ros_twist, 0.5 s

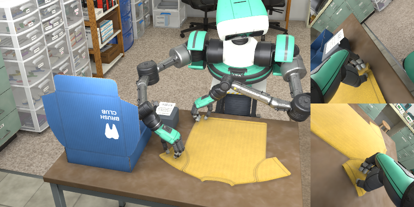R 651 -203 16, 0 1 -100, 0 100 1, 23, tips 15 27 124, 21 65 126, 4 65 125, -12 65 122, -28 68 109. L 360 -132 15, 0 0 -100, 1 100 0, 16, tips 15 -33 123, 21 -63 125, 4 -66 124, -12 -64 122, -28 -66 109. Base. Camera 1815 121 926, -83 -28 -49, -29 96 -5

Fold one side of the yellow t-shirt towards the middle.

right_twist: {linear: {x: 0.001, y: 0.001, z: 0.002}, angular: {x: 0.00, y: 0.00, z: 0.00}}
right_gripper: {position: 0.000}
right_thumb: {thumb_x: 0.004, thumb_y: 0.036, thumb_z: -0.011}
right_index: {index_x: 0.000, index_y: -0.024, index_z: -0.006}
right_middle: {middle_x: 0.000, middle_y: -0.013, middle_z: -0.005}
right_ring: {ring_x: 0.000, ring_y: -0.015, ring_z: 0.000}
right_little: {little_x: -0.001, little_y: -0.016, little_z: 0.000}
left_twist: {linear: {x: -0.001, y: 0.002, z: 0.001}, angular: {x: 0.00, y: 0.00, z: 0.00}}
left_gripper: {position: 0.000}
left_thumb: {thumb_x: 0.000, thumb_y: 0.004, thumb_z: 0.005}
left_index: {index_x: 0.000, index_y: 0.003, index_z: 0.001}
left_middle: {middle_x: 0.000, middle_y: 0.004, middle_z: 0.001}
left_ring: {ring_x: 0.000, ring_y: 0.007, ring_z: 0.000}
left_little: {little_x: 0.000, little_y: 0.006, little_z: 0.000}
cmd_vel: {linear: {x: 0.000, y: 0.000}, angular: {z: 0.000}}
